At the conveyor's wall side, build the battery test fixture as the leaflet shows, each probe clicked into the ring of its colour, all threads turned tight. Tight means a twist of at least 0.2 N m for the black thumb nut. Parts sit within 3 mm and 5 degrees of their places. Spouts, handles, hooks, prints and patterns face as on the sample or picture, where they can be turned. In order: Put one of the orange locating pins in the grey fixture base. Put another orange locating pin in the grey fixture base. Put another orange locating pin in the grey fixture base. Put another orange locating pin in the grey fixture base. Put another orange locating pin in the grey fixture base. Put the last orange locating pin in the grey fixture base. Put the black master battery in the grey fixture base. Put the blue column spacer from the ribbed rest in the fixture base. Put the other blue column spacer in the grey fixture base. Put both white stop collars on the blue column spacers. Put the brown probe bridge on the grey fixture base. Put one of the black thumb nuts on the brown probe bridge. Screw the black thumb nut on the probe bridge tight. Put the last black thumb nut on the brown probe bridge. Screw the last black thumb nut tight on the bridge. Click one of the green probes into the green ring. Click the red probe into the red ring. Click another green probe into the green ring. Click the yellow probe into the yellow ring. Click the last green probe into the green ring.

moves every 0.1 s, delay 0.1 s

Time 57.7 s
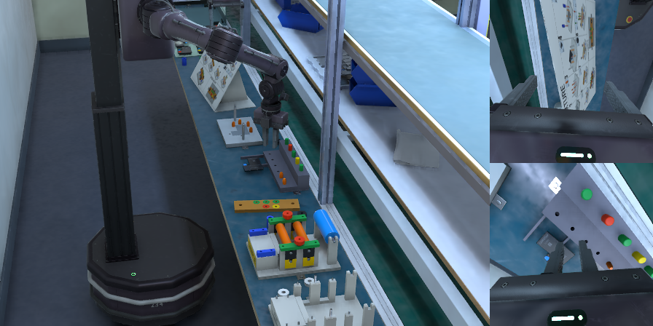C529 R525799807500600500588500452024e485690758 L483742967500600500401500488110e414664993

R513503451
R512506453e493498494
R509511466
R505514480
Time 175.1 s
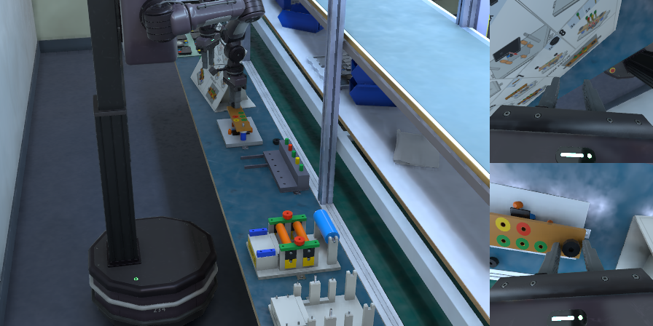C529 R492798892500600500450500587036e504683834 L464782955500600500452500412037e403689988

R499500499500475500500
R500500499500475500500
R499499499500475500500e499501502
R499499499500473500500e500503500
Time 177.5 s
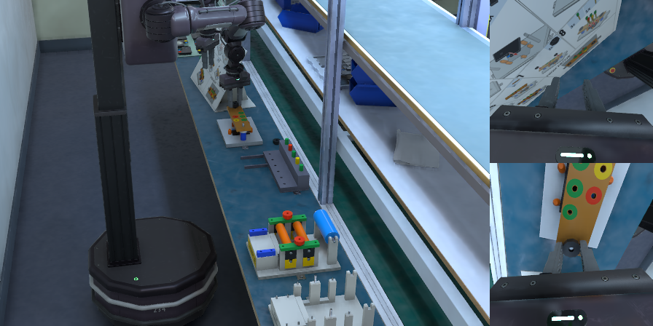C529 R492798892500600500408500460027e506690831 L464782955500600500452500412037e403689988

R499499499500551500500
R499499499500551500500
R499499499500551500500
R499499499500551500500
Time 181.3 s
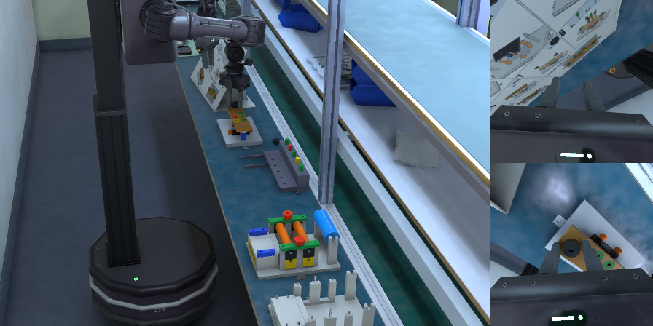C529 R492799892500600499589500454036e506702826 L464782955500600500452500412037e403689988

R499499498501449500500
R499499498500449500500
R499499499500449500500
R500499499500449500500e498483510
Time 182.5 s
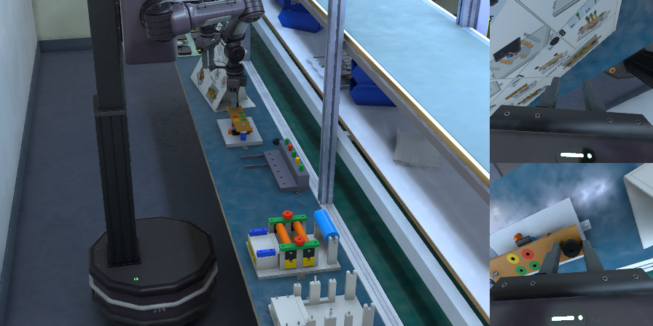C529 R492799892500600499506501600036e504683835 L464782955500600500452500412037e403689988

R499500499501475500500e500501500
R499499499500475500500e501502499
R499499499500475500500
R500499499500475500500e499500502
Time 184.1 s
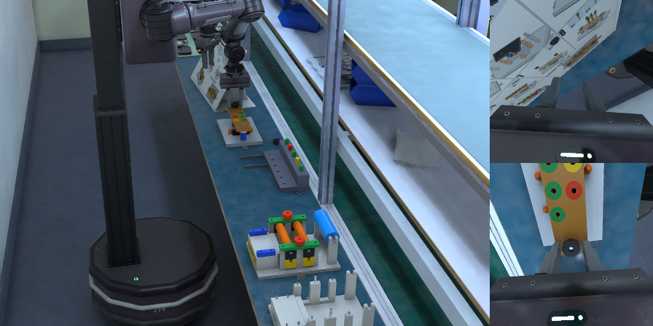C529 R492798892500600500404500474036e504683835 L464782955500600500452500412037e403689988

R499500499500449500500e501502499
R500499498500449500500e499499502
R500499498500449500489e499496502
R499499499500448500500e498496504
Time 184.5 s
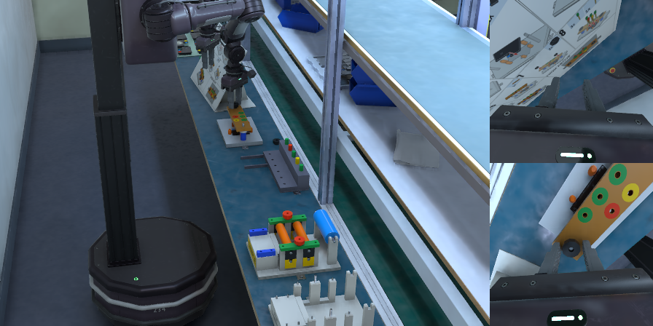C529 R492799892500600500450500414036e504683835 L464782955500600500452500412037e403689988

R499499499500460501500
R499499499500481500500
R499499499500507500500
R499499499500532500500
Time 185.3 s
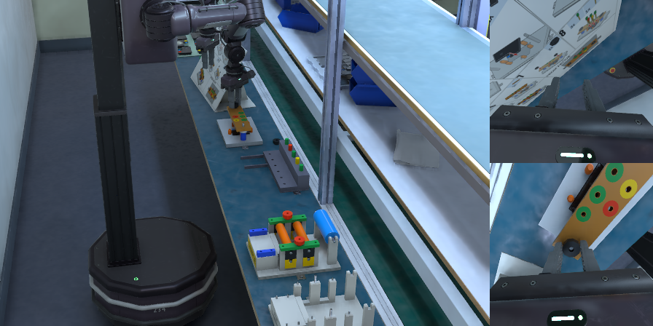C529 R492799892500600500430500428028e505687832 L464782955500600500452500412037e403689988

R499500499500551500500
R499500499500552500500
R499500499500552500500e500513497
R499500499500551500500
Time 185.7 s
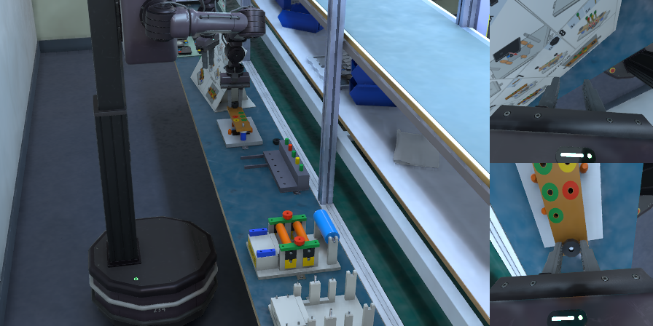C529 R492799892500600500400500499028e506695828 L464782955500600500452500412037e403689988

R499500499500551500500
R499500499500551500500
R499500499500551500500
R499500499500551500500e499507499
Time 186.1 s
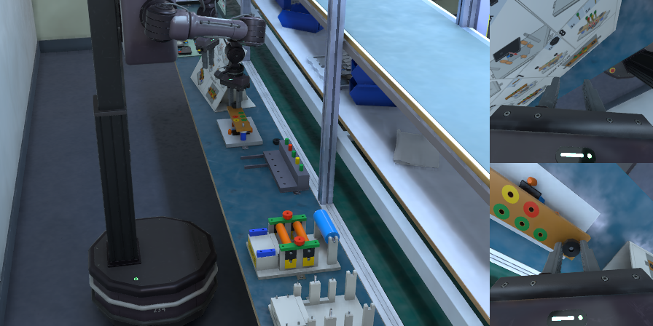C529 R492799892500600500428500569028e506701826 L464782955500600500452500412037e403689988

R499500499500551500500e500497502
R499500499500551500500
R499500499500551500500e499501503
R499500499500551500500e499500503
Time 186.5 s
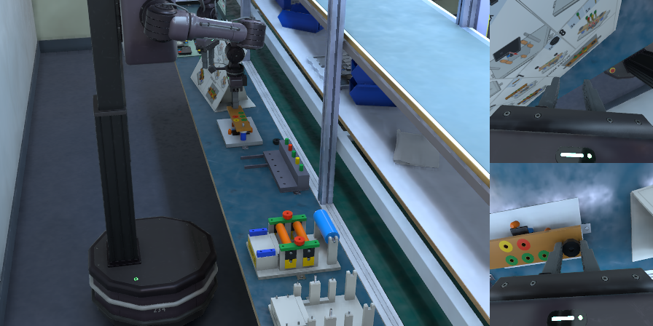C529 R492799892500600500498500600028e506704825 L464782955500600500452500412037e403689988

R499500499499551500500e499499503
R499500499500552500500e499500504
R499500499500553499500e500500500
R500500499500554500500e499501503
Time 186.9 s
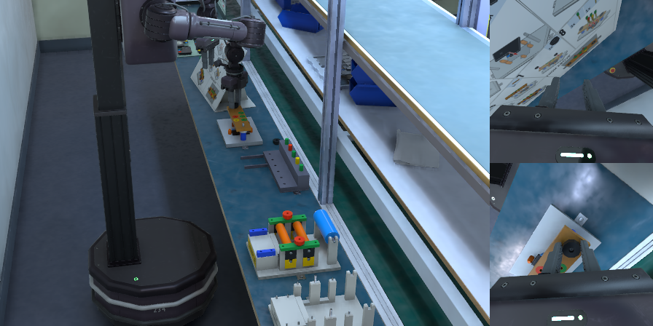C529 R492799892500600500567500574029e506703825 L464782955500600500452500412037e403689988

R500500498500554500500e499502502
R499499498500553500500e499503501
R499499498500553500500e499503502
R499500499500553500500e500498502
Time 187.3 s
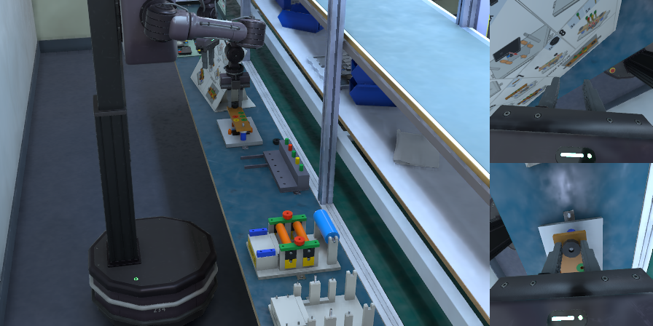C529 R492799892500600500600500505029e506703825 L464782955500600500452500412037e403689988

R499500499500554500500e500500500
R499499499500553500500
R499499499500541500500
R499500499500521500500
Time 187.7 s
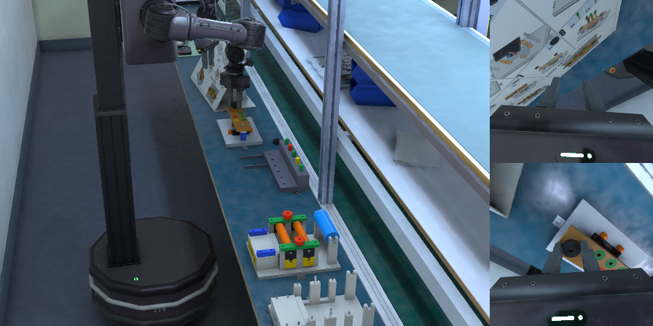C529 R492799892500600500576500435029e506704825 L464782955500600500452500412037e403689988

hold
hold
R499500499500502500510
R499500499500502500509
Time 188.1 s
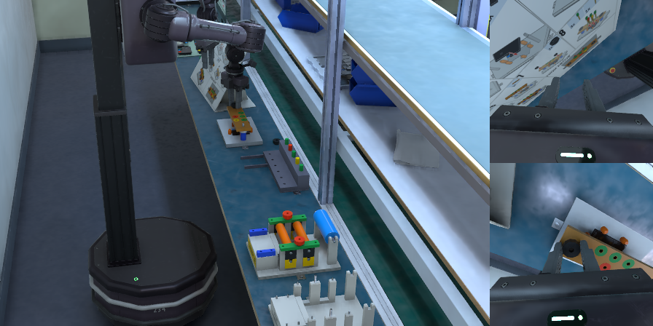C529 R492799892500600500569500428028e506706824 L464782955500600500452500412037e403689988

hold
hold
hold
hold
hold
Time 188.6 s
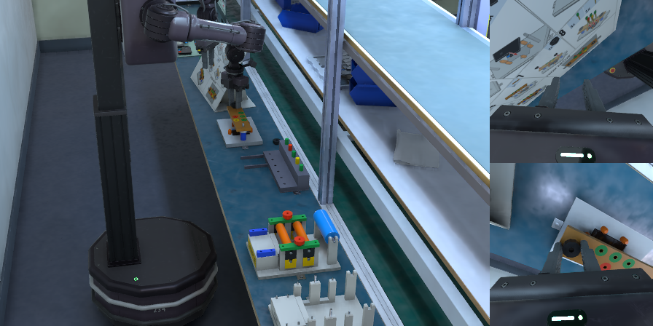C529 R492799892500600499569500427036e506706824 L464782955500600500452500412037e403689988

hold
hold
hold
R499485499e503483503
R501473497501500500508e506468502
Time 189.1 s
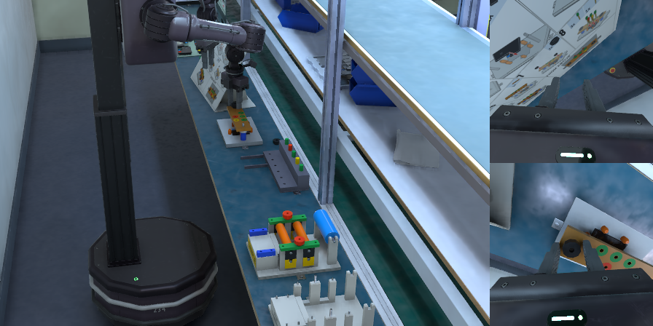C529 R492798892499600499568500427037e506706824 L464782955500600500452500412037e403689988

R512478485500502500500e508473488
R524491472500504500500
R531501464500505500500
R534507462500505500500
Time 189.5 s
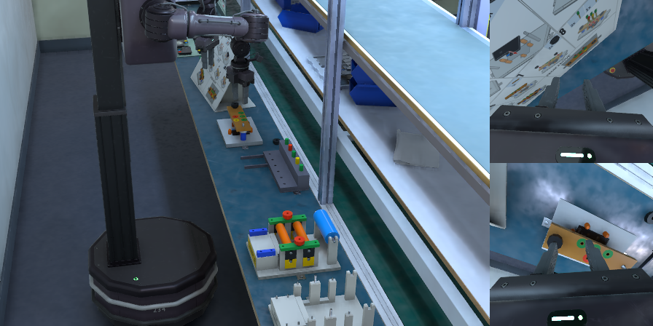C529 R499791885500600500565500424045e509696818 L464782955500600500452500412037e403689988

R534512462500505500500
R534514463500505500500e501501469
R533515463500505499500e500499474
R534516463500505499500
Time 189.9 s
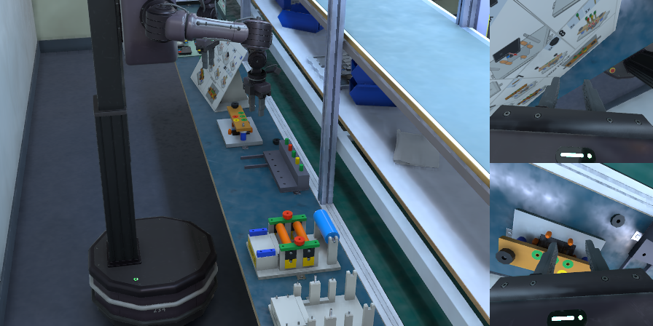C529 R515797868500600500559500419045e510697803 L464782955500600500452500412037e403689988

R533518463500505500500
R530519465500505500500
R522519474500504500500
R513518485
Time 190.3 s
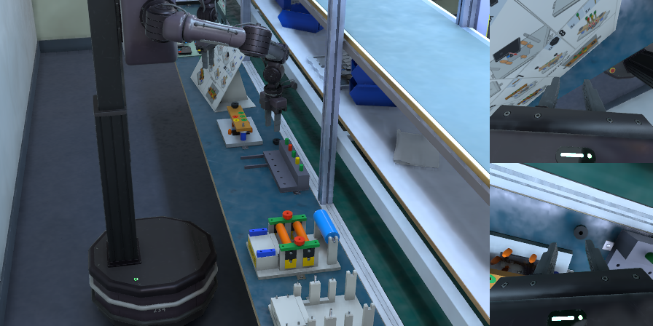C529 R529805853500600500553500415045e509698792 L464782954500600500452500412037e403689988

R506510493
hold
hold
hold
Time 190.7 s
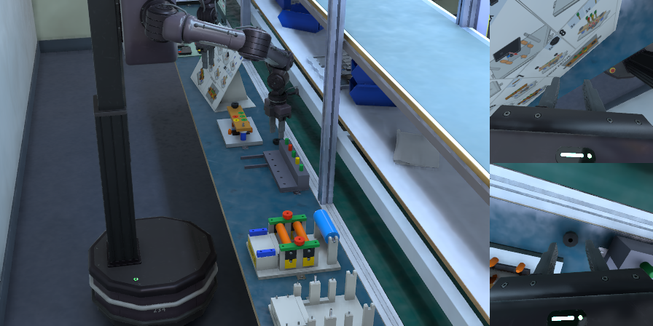C529 R531809851500600500552500415045e509701791 L464782955500600500452500412037e403689988

R499507500
R499514501
R499517500
R500515500501500499460
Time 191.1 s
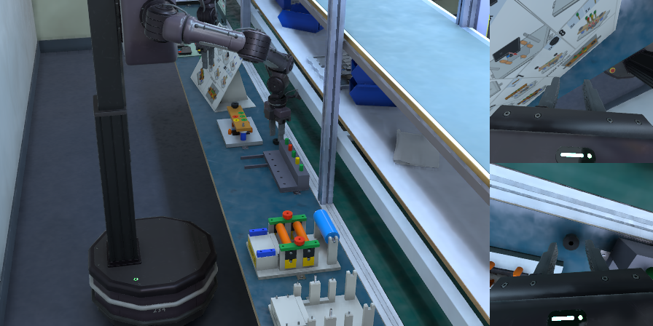C529 R531813851500600500552500415045e509703793 L464782955500600500452500412037e403689988

R499511499500500499460
R499506499500500500460
hold
hold
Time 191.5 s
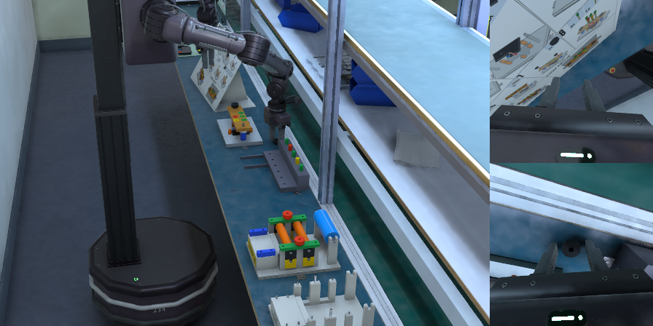C529 R531817851500600500552500415041e508706794 L464782955500600500452500412037e403689988

R499499499500500500466
hold
hold
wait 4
R499487500e502490500
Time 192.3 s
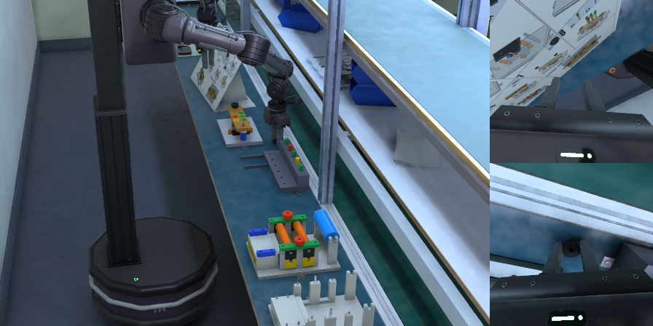C529 R531817851500600500552500415028e508706794 L464782955500600500452500412037e403689988

R498474500500498500500
R492470499500485500500
R486473498500470500500
R481475498500460500500
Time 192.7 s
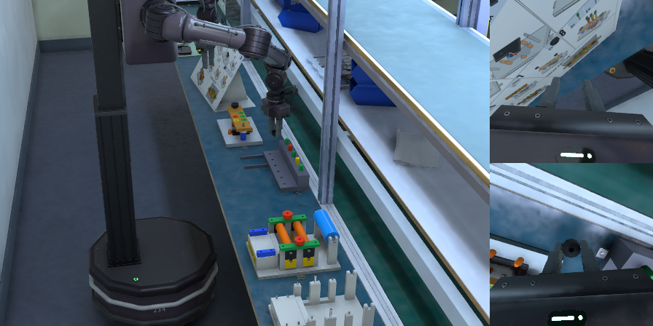C529 R529807851500600500565500424028e509700792 L464782955500600500452500412037e403689988

R478476498500455500500e502475497
R477477499500453500500e502474500
R478479499500452501500e501476500
R481485499500452501500e500480503 Le502498500
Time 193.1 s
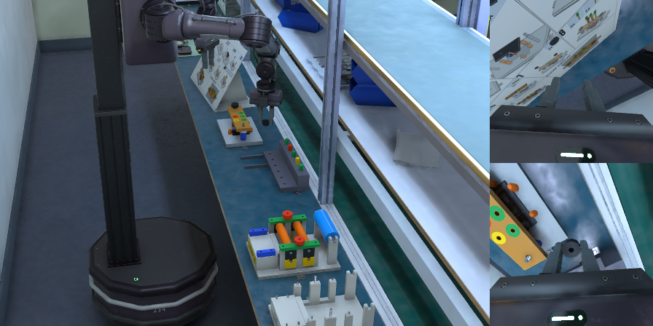C529 R520797851501600500599499483028e510689789 L464782955500600500452500412037e403690988

R485491499500452500500
R489495499500451500500
R493495500500452500500
R493497500500452500500e500497503
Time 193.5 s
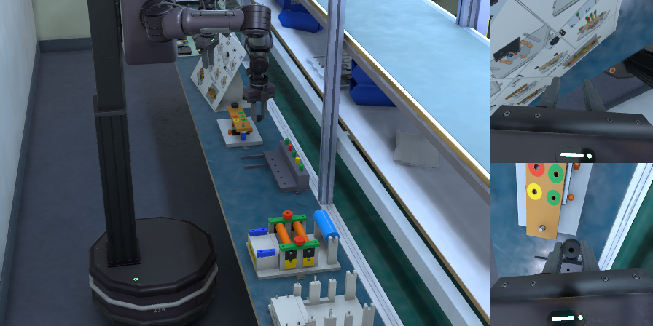C529 R514793851500600500584500554028e510681790 L464782955500600500452500412037e403689988

R493497499500452500500e500499501
R493498498500452500500e500501498
R494498500500452500500
R493499500500452500500e500498502
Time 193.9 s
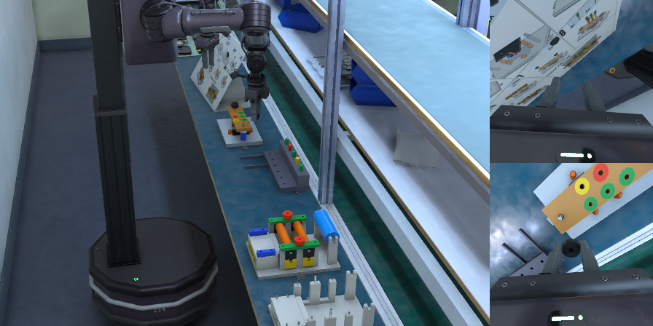C529 R511792851500600500526500597028e509680791 L464782955500600500452500412037e403689988

R493498500501452500500e500498500
R492498499500452500500e500498501
R492498499500451500500e500501500
R492498498500451500500
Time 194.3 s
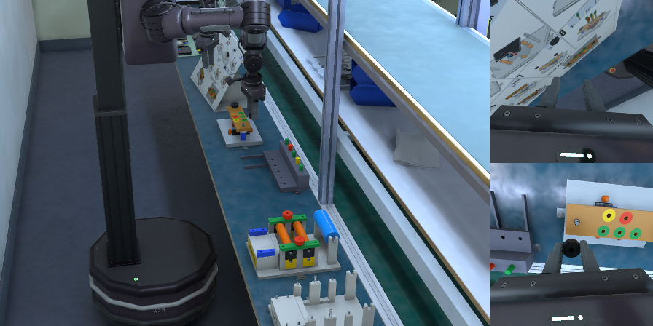C529 R508792851500600500454500589028e509678791 L464782955500600500452500412037e403689988

R493497499500452500500e500498502
R493498500500452500500e501501501
R493499499500452500500e501496504
R493499499500452500500e500499503
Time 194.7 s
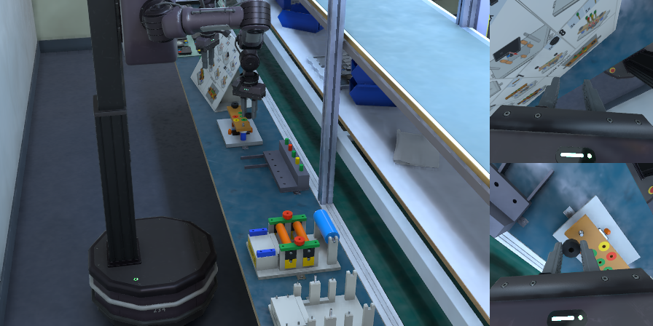C529 R505791852500600500406500535028e509678791 L464782955500600500452500412037e403689988

R493499499500452500500e500500500
R493498499500451500500e500497502
R493497499500451500500e500499502
R493500499500452501500e500499503
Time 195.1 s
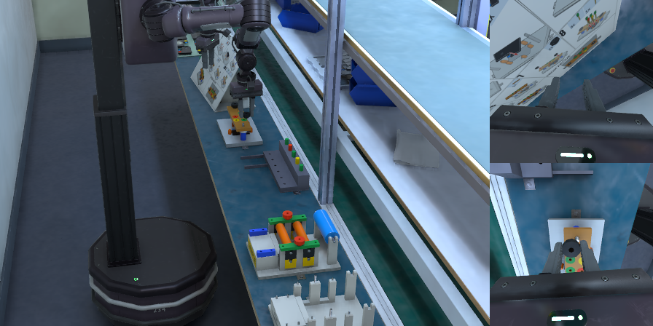C529 R503791851501600500407500463028e509677792 L464782955500600500452500412037e403689988

R494501499500454501500e501504500
R494504500500463500500e501507502
R495508499500475500500e501506505
R497505499500487500500
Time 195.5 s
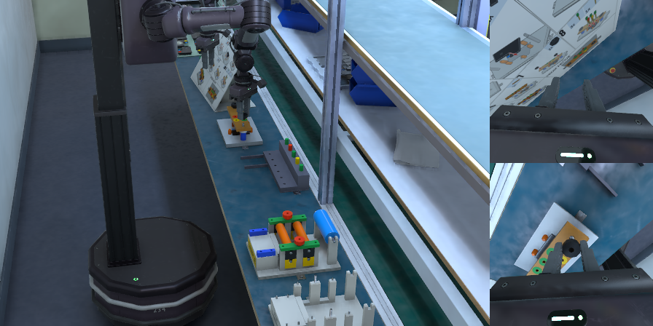C529 R500792852500600500446500416028e510678793 L464782955500600500452500412037e403689988

hold
hold
R499502499
R499505499
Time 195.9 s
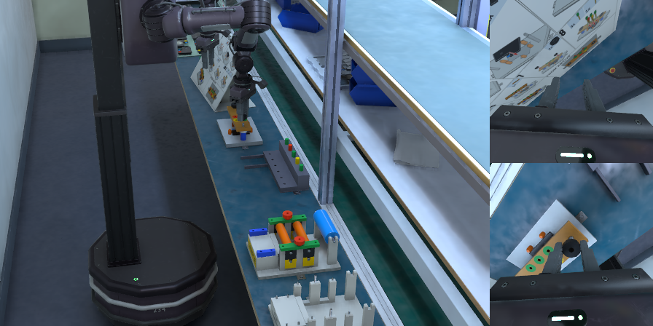C529 R500793852500600500452500412028e510679794 L464782955500600500452500412037e403689988

R500507499
R500508499
R499509498
R499509498
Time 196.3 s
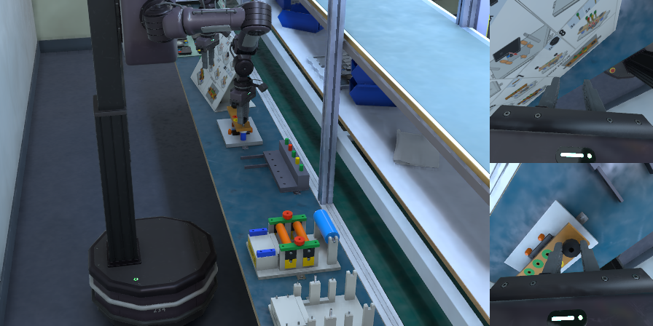C529 R500796852500600499451499413028e510681794 L464782955500600500452500412037e403689988

R499506499501500499500
hold
hold
R499500500500521500500
